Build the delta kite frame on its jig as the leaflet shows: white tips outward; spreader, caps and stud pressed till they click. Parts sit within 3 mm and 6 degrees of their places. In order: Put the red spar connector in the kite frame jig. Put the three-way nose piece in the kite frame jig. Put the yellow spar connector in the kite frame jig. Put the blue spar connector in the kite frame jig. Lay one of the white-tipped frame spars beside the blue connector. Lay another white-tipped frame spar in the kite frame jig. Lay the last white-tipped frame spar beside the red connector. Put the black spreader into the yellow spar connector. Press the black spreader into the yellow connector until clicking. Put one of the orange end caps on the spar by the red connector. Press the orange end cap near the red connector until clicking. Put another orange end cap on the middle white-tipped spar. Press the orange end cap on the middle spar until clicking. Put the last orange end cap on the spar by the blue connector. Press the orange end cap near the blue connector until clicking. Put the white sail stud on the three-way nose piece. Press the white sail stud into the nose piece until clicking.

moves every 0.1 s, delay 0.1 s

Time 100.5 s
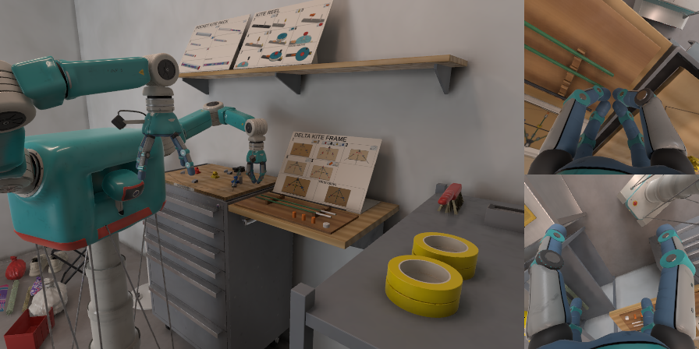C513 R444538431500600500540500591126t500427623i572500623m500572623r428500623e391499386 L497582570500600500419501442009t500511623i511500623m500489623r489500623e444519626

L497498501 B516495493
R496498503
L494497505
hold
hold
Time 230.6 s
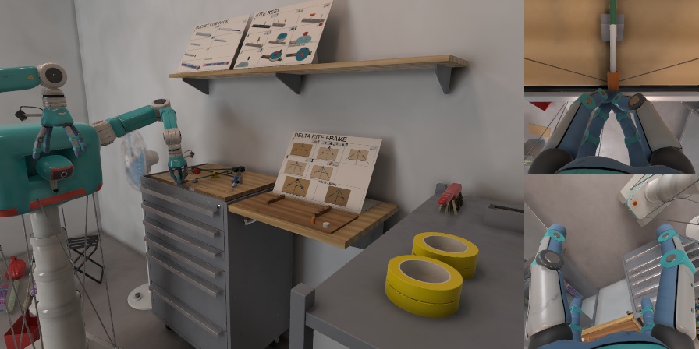C513 R352538489500600500544500590126t500427623i572500623m500572623r428500623e297498443 L405595618509599510599490507000t500505624i506500624m500495624r493500624e371516674

L499499500t500516500i515500499m500484499r485500500
Lt500516500i515500500m500484500r485500500
hold
hold
Lm500497500
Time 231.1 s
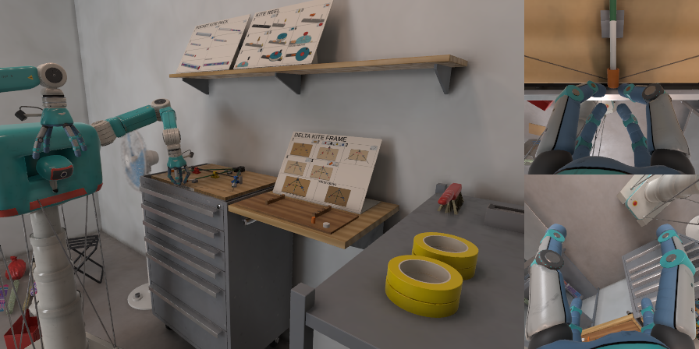C513 R352538489500600500544500590126t500427623i572500623m500572623r428500623e297498443 L404595617509599510599490506027t500521623i520500623m500480623r480500623e372516674

L500498501
L502498503
L504499506
L506499508
L507499510
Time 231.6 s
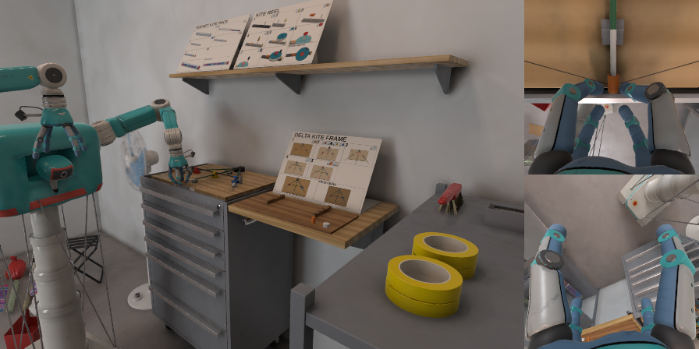C513 R352538489500600500544500590126t500427623i572500623m500572623r428500623e297498443 L406595619509599510599490507031t500522623i522500623m500478623r477500623e371517674

L507499509
L505499507
L502499504
hold
hold
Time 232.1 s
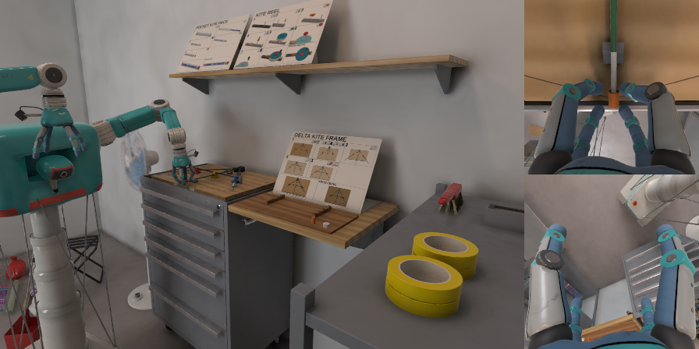C513 R352538489500600500544500590126t500427623i572500623m500572623r428500623e297498443 L409595622509599510599490506031t500522623i522500623m500477623r477500623e370517676

Lt500496500i495500500m500504500r504500500
Li494500500m500505500r505500500
Lt500496500i494500500m500505500
Lt500496500i494500500m500505500r505500500
Lt500496500i494500500m500505500r505500500
Lt500496500i494500499m500506500r505500500
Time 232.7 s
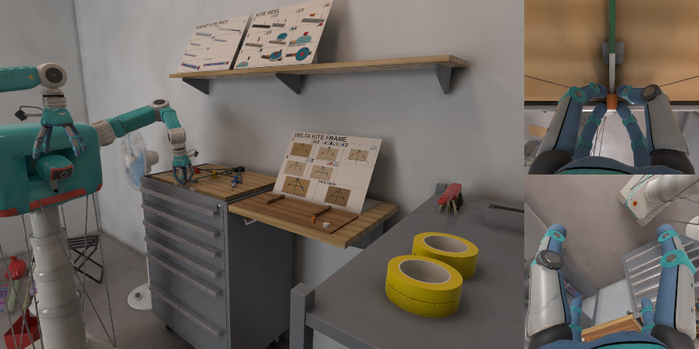C513 R352538489500600500544500590126t500427623i572500623m500572623r428500623e297498443 L409595622509599510599490506021t500517623i516500624m500483623r483500623e370517676

Lt500501500i499500499m500506500r501500500
Lt500497499i494500497m500504498r504500498
Lt500493497i489500495m500508495r510500495
Lt500491496i488500494m500509494r511500494
hold
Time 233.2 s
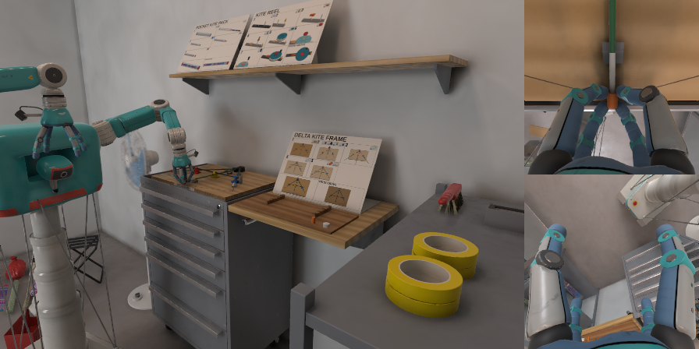C513 R352538489500600500544500590126t500427623i572500623m500572623r428500623e297498443 L409595622509599510599490506016t500516623i514500623m500486623r485500623e370517676

L499499499
Lt500493497r509500496
L498498499
L497498499
L498499499
L498499499
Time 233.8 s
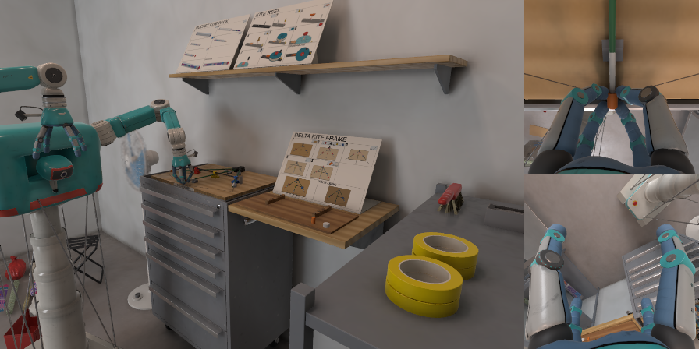C513 R352538489500600500544500590126t500427623i572500623m500572623r428500623e297498443 L408595622509599510599490506016t500516623i513500623m500487623r485500623e370517676

hold
Li490501495m500508496r510501495
Li490501495r510501495
Li490501495r510501495
Lt500493496i490501495r510501495
L500499501i490501496r509501496
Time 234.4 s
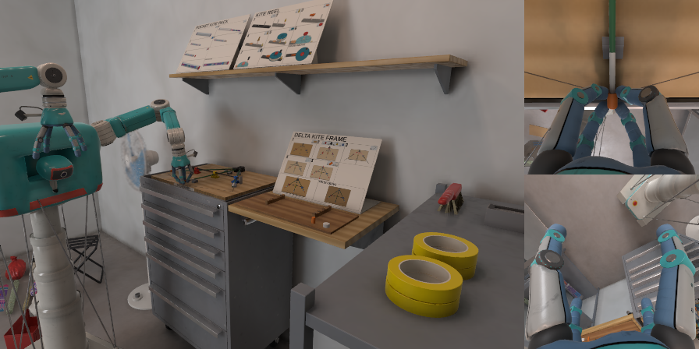C513 R352538489500600500544500590126t500427623i572500623m500572623r428500623e297498443 L408595621509599510599490506016t500516623i513500623m500487623r485500623e370517675

L501499502i490502496r509502496
L501499503i490502496r509502496
L502498503i490502495r509502496
L502498503i490502495r509502496
L501499502t500494498i492501497m500506498r507501497
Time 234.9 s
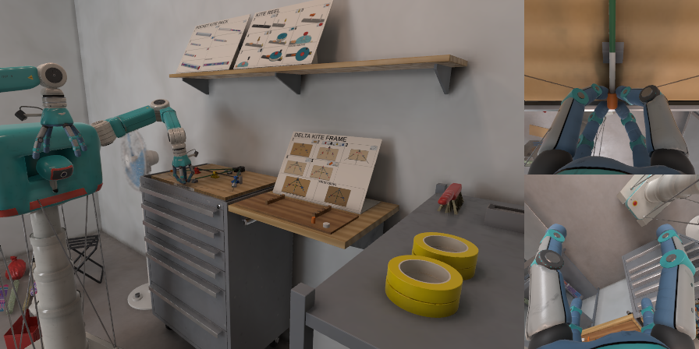C513 R352538489500600500544500590126t500427623i572500623m500572623r428500623e297498443 L409595622509599510599490506016t500516623i513500623m500487623r485500623e370517676

Lt500498499i497500499m500502499r503500499
Lt500501500i501500500m500499500r499500500
Lt500502500i502500500m500498500r498500500
Lt500503500i503500500m500497500r497500500
Lt500504500i504500500m500496500r496500500
Lt500505500i509500500m500494500r495500500
Lt500503500i507500499
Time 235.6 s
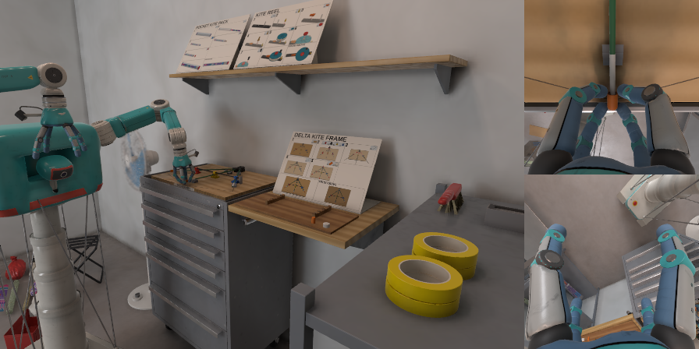C513 R352538489500600500544500590126t500427623i572500623m500572623r428500623e297498443 L409595623509599510599490506023t500520623i517500624m500483623r481500623e370517676

Li504500499m500496500
hold
L499498500
L499495500
L499490500
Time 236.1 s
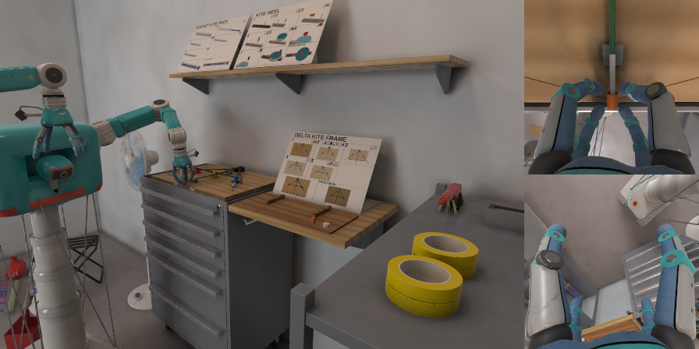C513 R352538489500600500544500590126t500427623i572500623m500572623r428500623e297498443 L409595623509599510599490506032t500523623i523500623m500478623r477500623e370517676

L498484499
L498480499
L499478499
L499478500
L499482500
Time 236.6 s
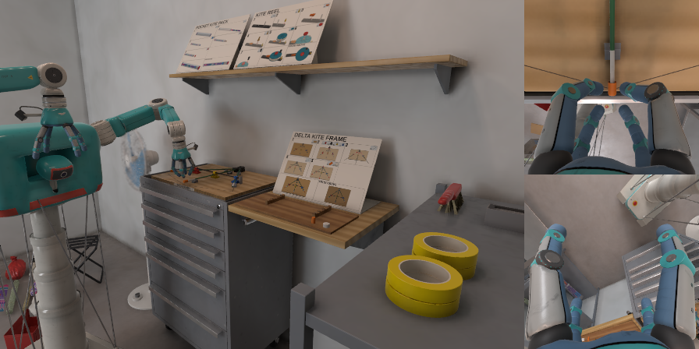C513 R352538489500600500544500590126t500427623i572500623m500572623r428500623e297498443 L409586622509599510599490506032t500523623i523500623m500477623r477500623e368516677

L500488500
L500493501
hold
hold
hold
B503500499
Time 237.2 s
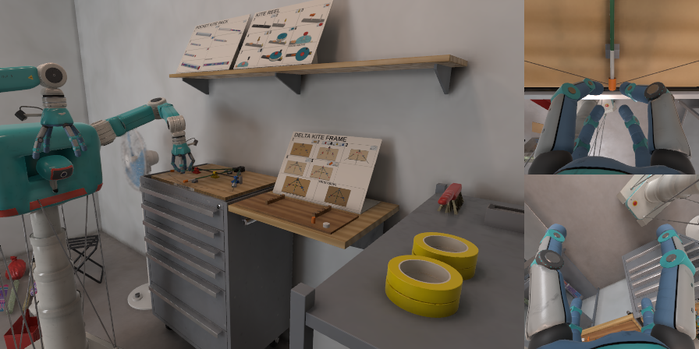C513 R352538489500600500544500590126t500427623i572500623m500572623r428500623e297498443 L409582622509599510599490506032t500523623i523500623m500477623r477500623e367515678

B510500497
B521500493
B532500488
B542499483
B550499480
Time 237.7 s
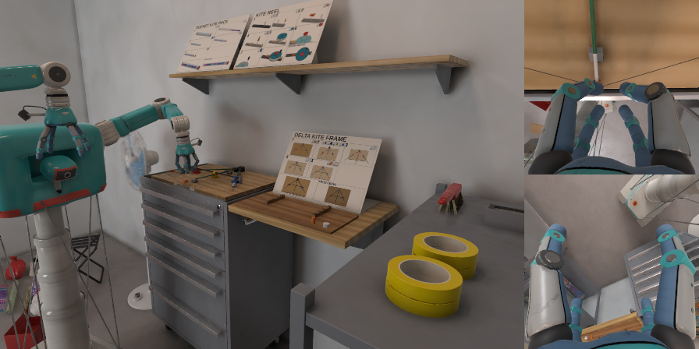C513 R358538485501600500545500589126t500427623i572500623m500572623r428500623e304498439 L416582617509599510599490505032t500523623i523500623m500477623r477500623e376515673

B557499481
B562498481
L500499499 B565497480
B567497482
L500499500 B564497486
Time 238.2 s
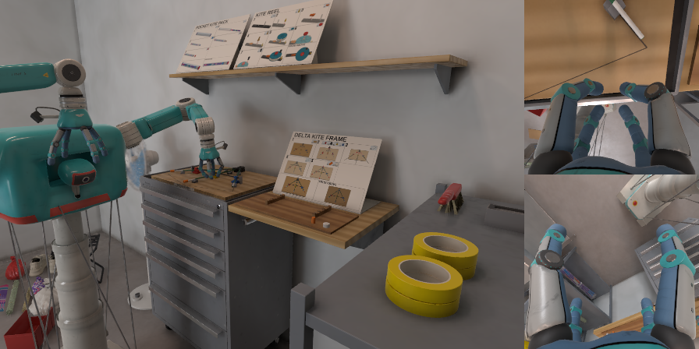C513 R380538464501600500552500585126t500427623i572500623m500572623r428500623e321498424 L449582591510599509599490497032t500523623i523500623m500477623r477500623e413515650

L499499502 B560496487
B555496492
B547496498
B538495503
B527495508
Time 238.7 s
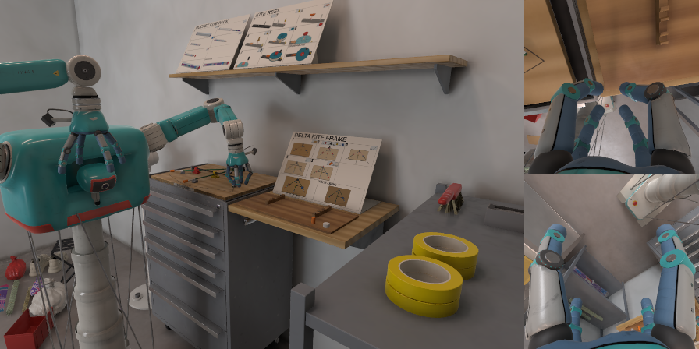C513 R400538442500600500559500580126t500427623i572500623m500572623r428500623e337498407 L480582563510599509599491488032t500523623i523500623m500477623r477500623e448515625

B516494515
hold
hold
hold
hold
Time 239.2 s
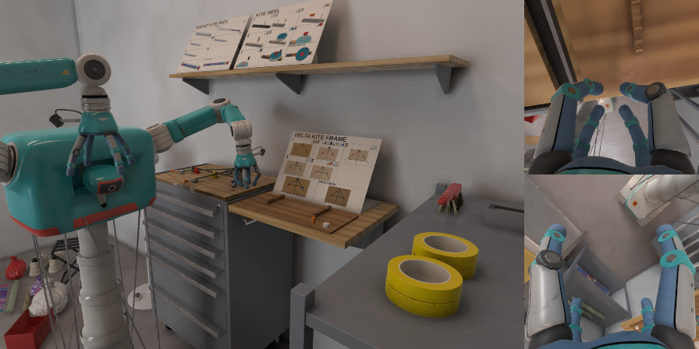C513 R406538438500600500559500581126t500427623i572500623m500572623r428500623e345498402 L485582560511599508599490489032t500523623i523500623m500477623r477500623e454515621

hold
hold
hold
hold
hold
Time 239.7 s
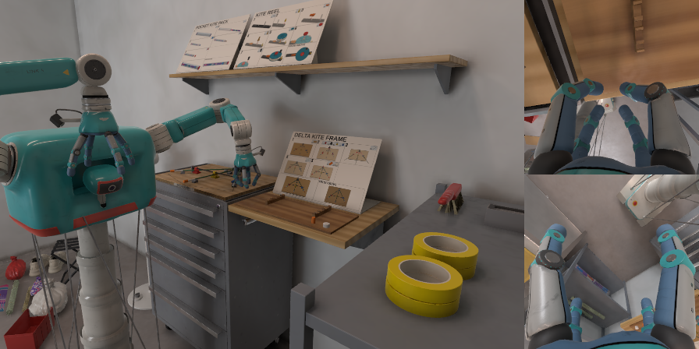C513 R407538438500600500558500581126t500427623i572500623m500572623r428500623e345498402 L485582560511599509599490490032t500523623i523500623m500477623r477500623e453515621

hold
L501498499500502500500m500501500r501500500 B500500500
L502498498501506499500t500496499i494500498m500506498r507500498
L504497495502510499500t500497500i497500500m500503500r503500500
L506496493503514499500t500498499i497500499m500503499r504500499
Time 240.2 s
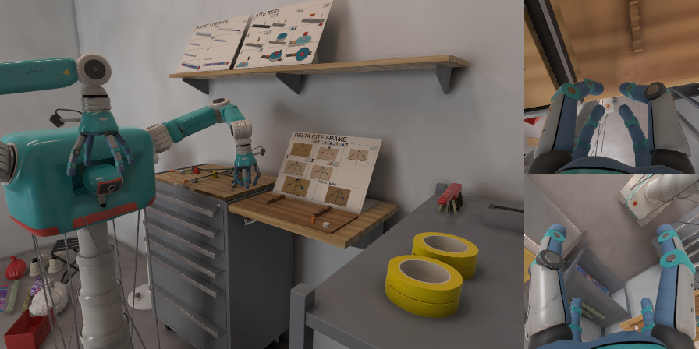C513 R407538438500600500558500581126t500427623i572500623m500572623r428500623e345498402 L486582559511599509598490485030t500522623i522500623m500479623r479500623e454515621

L509495490504519499500t500495498i493500498m500507497r507500497
L512495488505524498500t500499500i500500501m500501500r501500500
L513495487506527498500t500497500i496500499m500504499r504500499
L514496486506529498500t500496499i494500498m500506498r506500498
L514496485507530498500t500502501i502500501m500497501r496500501
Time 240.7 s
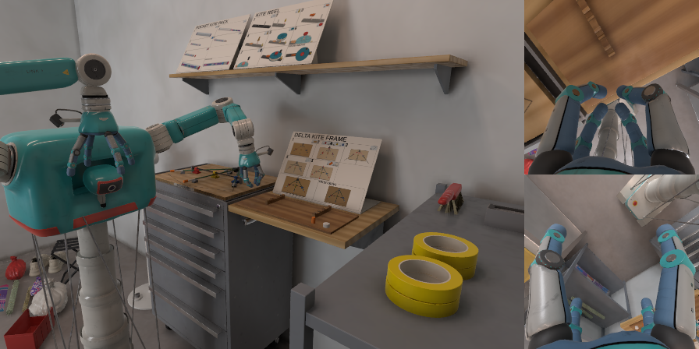C513 R407538438500600500558500581126t500427623i572500623m500572623r428500623e345498402 L492580554518598512585491449020t500518622i517500622m500484622r484500622e458514614

L514497485508529499500m500495502e508496482
L514497485508529499500
L514497485509529498500
L514498486510529498500r499500501
L514499486510529499500
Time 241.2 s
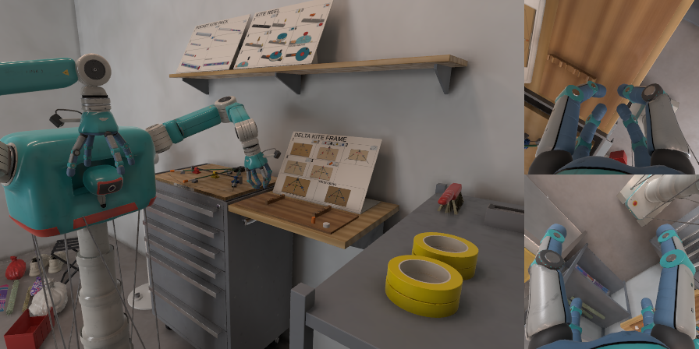C513 R407538438500600500558500581126t500427623i572500623m500572623r428500623e345499403 L500579545527595514545500410024t500519623i518500623m500481623r481500623e463513605

L514499485511529499500
L514499485511528499500
L514499485512528500500
L514500486512528500500e505498481
L514500486513528500500
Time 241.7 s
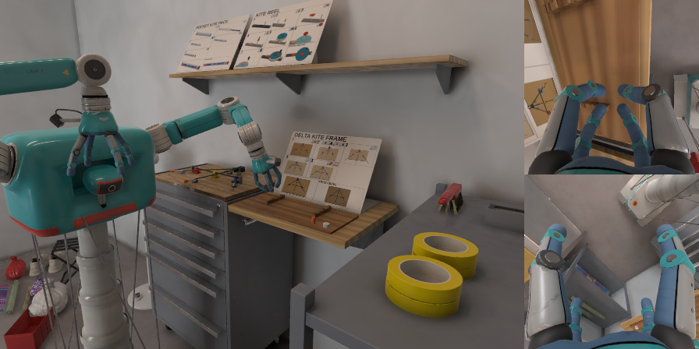C513 R407538438500600500558500581126t500427623i572500623m500572623r428500623e345499403 L509579537536592517493521402025t500519623i519500623m500481623r481500623e467514595

L514500485513527500500
L514501485514527500500
L515501485515527500500
L514501485515527500500
L514501486515526500500
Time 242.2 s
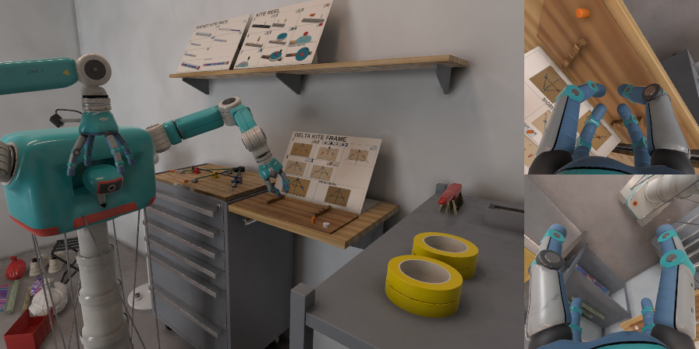C513 R407538438500600500558500581126t500427623i572500623m500572623r428500623e345498402 L517580529545587519447544427025t500519623i519500623m500481623r481500623e469514584

L514502486516526500500
L514502485517526501500
L514502485517525501500
L514503485517525501500
L514504486518525501500
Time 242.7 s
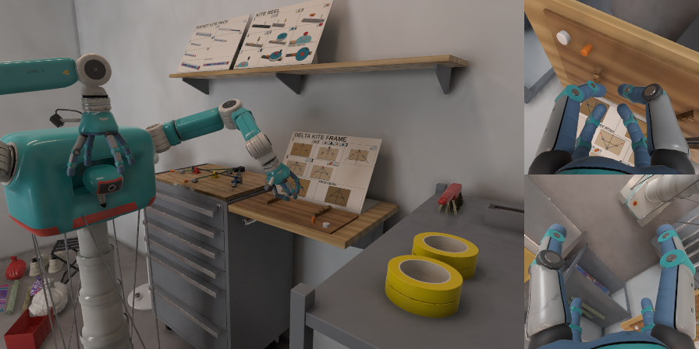C513 R407538438500600500558500581126t500427623i572500623m500572623r428500623e345498402 L526581521554582521422557476025t500519623i519500623m500481623r481500623e471517573

L514504486519524501500
L513504486518522501500
L512505487517520501500e498506479
L510504490514517500500e498504483
L507502492511514500500
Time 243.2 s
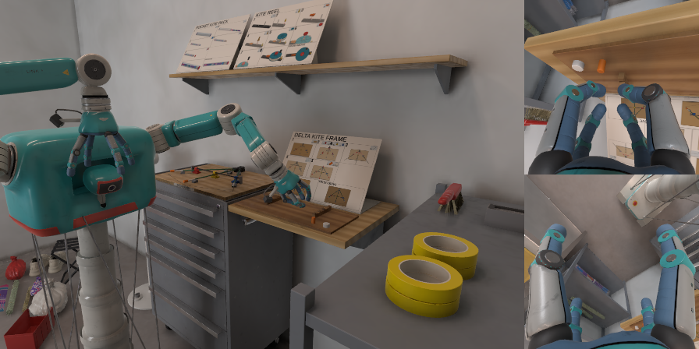C513 R407538438500600500558500581126t500427623i572500623m500572623r428500623e345498402 L534585513561576523421554530025t500519623i519500623m500481623r481500623e471520562

L504501495507509501500
L503500497504505500500
L501499499502503500500
hold
hold
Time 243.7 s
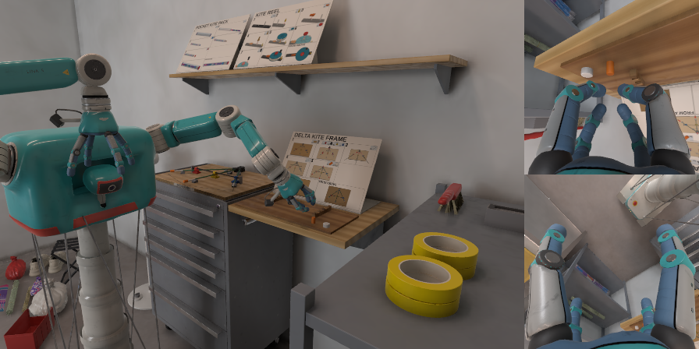C513 R407538438500600500558500581126t500427623i572500623m500572623r428500623e345498402 L537586510564573523427548549025t500519623i519500623m500481623r481500623e470522558

hold
L500503500
L502508501
L504515501
L505520501
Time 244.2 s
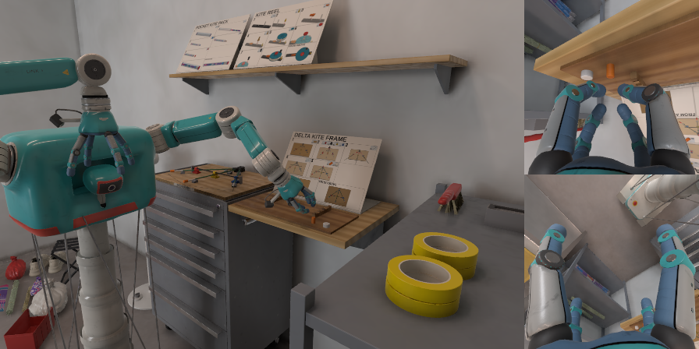C513 R407538438500600500558500581126t500427623i572500623m500572623r428500623e345498402 L537588510564573523427548549025t500519623i519500623m500481623r481500623e470523557

L507520502
L509516504
L508510504
L505506502500501499500t500496500i496500500m500503500r505500500
L502502501t500495500m500504500
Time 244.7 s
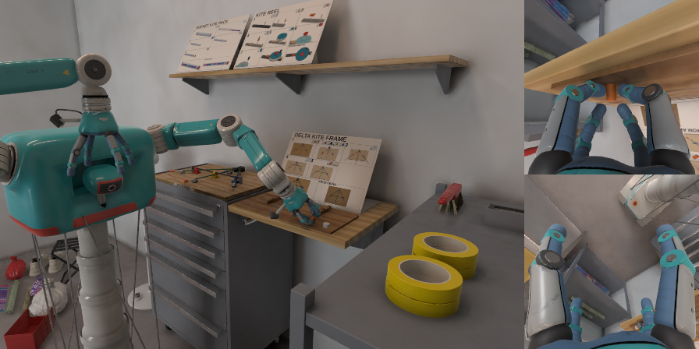C513 R407538438500600500558500581126t500427623i572500623m500572623r428500623e345498402 L542598511564573523427548549025t500519623i519500623m500481623r481500623e471530555

Lt500495500i495500500m500504500r506500500
Lt500495500i495500500m500505500r506500500
Lt500495500i495500500m500505500r506500500
Lt500495500i495500500m500505500r506500499
Lt500499499i498500499m500502499r504500498
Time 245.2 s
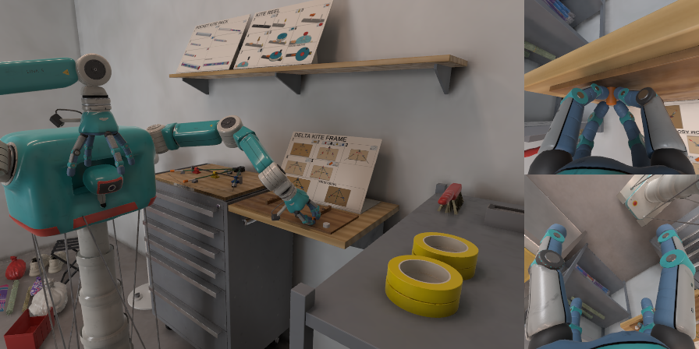C513 R407538438500600500558500581126t500427623i572500623m500572623r428500623e345498402 L542599511565573523428548550013t500513623i514500624m500486623r487500624e471531555

L500499501t500496497i492500496m500507496r509500495
L500498501i492500495
L499495501r508500496
L499490501
L500483500
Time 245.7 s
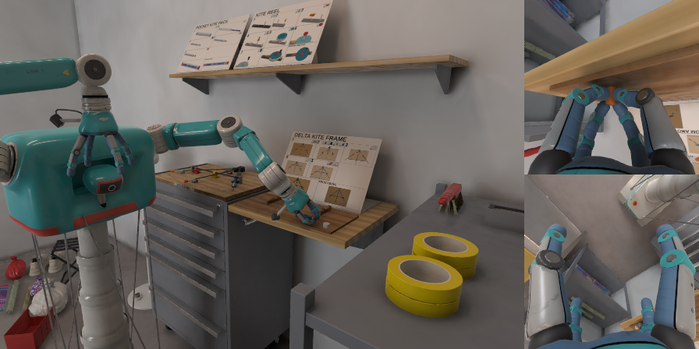C513 R407538438500600500558500581126t500427623i572500623m500572623r428500623e345498402 L542598511565573523428548550011t500512623i513500623m500487623r489500623e471531555

L499478500i493500497
L498470502499498500500
L495466505497495499500
L490472511492487498500
L484482516488479497500
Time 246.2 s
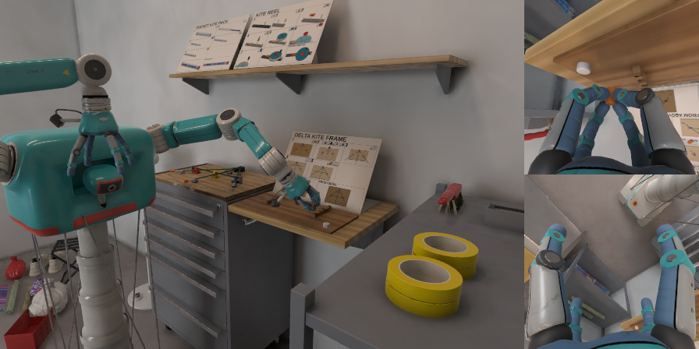C513 R407538438500600500558500581126t500427623i572500623m500572623r428500623e345498402 L542585512564573523427550546011t500511623i513500623m500487623r489500623e471523558

L482490520486475496500
L481494521485473495500
L481496521485473494500
L481496521486473494500
L481497521486473494500
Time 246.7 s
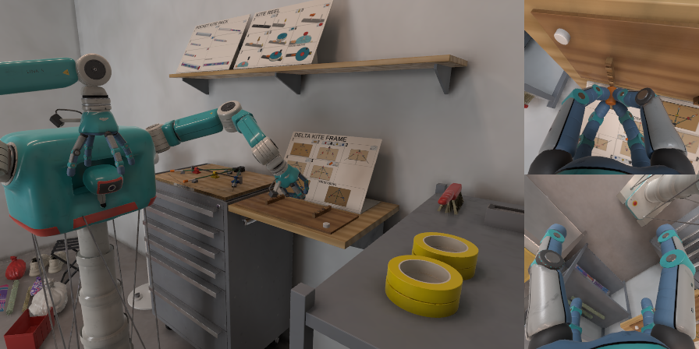C513 R407538438500600500558500581126t500427623i572500623m500572623r428500623e345498402 L532580522558575532422562496011t500511622i512500623m500487623r489500623e471518567

L481498521487473493500
L480498521487473492500e499495514
L480498521487473492500e498494514
L481498521488473492500
L481499521489472491500
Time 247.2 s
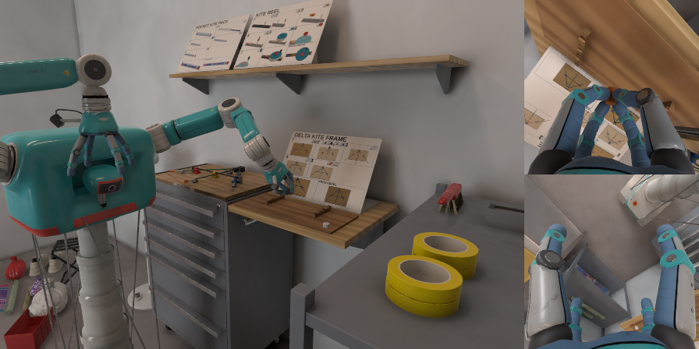C513 R407538438500600500558500581126t500427623i572500623m500572623r428500623e345499402 L522580534550577540446564445010t500511622i512500623m500487623r489500623e470515576

L481499520489472490500
L481500521490472490500
L481500521490473490500
L481500521491473489500
L481500521492473488500
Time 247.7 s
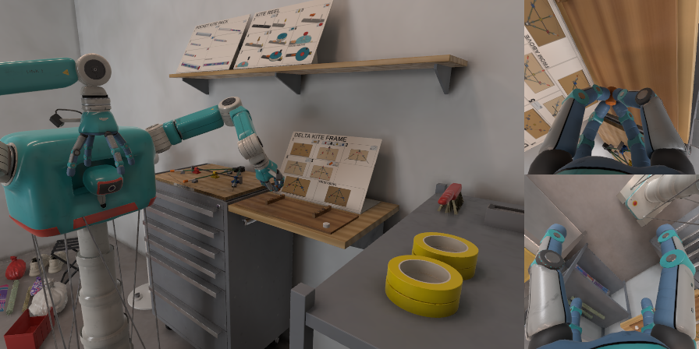C513 R407538438500600500558500581126t500427623i572500623m500572623r428500623e345499403 L511580545541577548494555417010t500511622i512500623m500487623r489500623e469514584

L481500521492472488500
L481500520492473488500e497498513
L481501521493473487500e497498513
L481501521494473486500e497499513
L481501521494472486500
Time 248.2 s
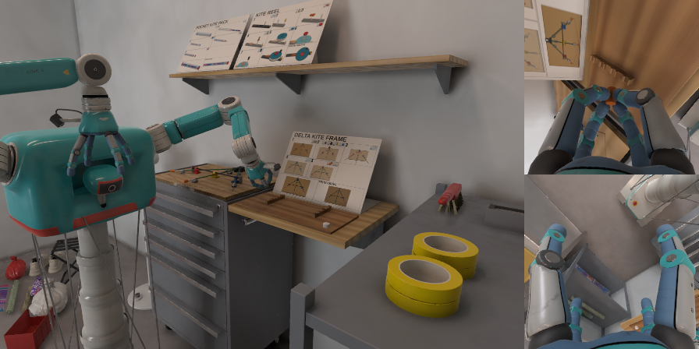C513 R407538438500600500558500581126t500427623i572500623m500572623r428500623e345498402 L501581556532576556548538421010t500511622i512500623m500487623r489500623e468514592

L481501521494472486500
L481502521495473485500t500497499i493500496m501507497r506500497
L480502521496473485500
L480503520496473485500
L481503521497474484500
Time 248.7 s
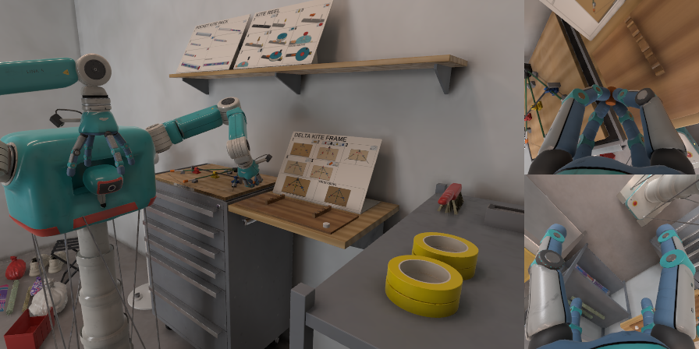C513 R407538438500600500558500581126t500427623i572500623m500572623r428500623e345498402 L490583567522575563588512454010t500511623i512500623m500487623r489500623e465515600

L481503521498474484500
L481503521498474484500
L481503521499474483500e495500511
L481504521500474483500
L481505520500475483500
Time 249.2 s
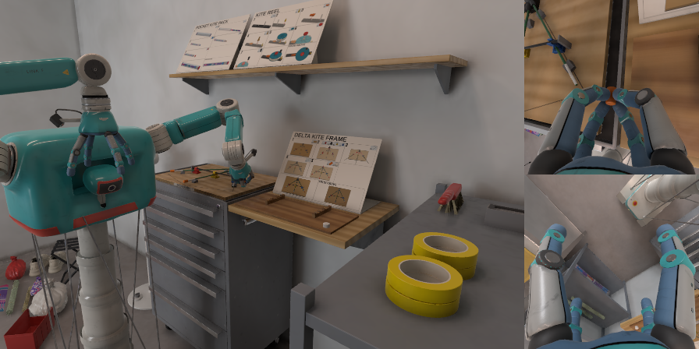C513 R407538438500600500558500581126t500427623i572500623m500572623r428500623e345498402 L480585579513572568598481502010t500511623i512500623m500487623r489500623e463516607

L482505519500476483500
L484505518501478485500
L486504515501482487500
L489503512501486490500
L493502508501490493500
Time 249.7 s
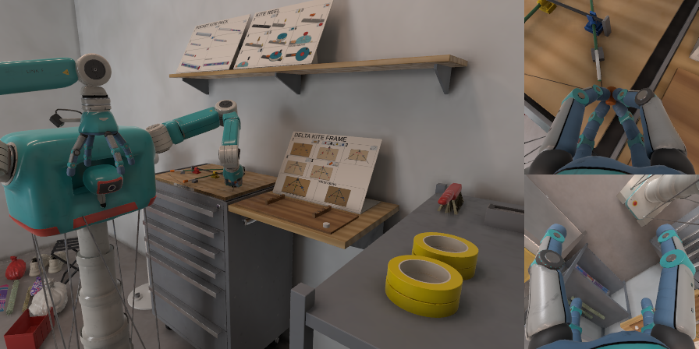C513 R407538438500600500558500581126t500427623i572500623m500572623r428500623e345498402 L470588588504569572580454540010t500511623i512500623m500487623r489500623e460518613

L495501505500494496500
L497499502500497498500
hold
hold
L500499501
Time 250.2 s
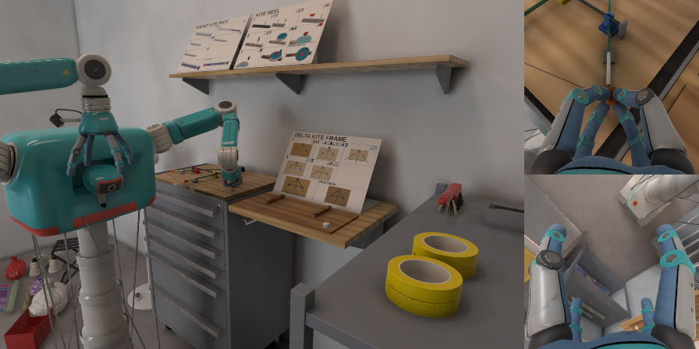C513 R407538438500600500558500581126t500427623i572500623m500572623r428500623e345498402 L468589591501568573571448547010t500511623i512500623m500487623r489500623e459518615

hold
L499501500501500500500
L498504500503499499500i494500497m501507496
L498507499505498499500
L498509499506497500500
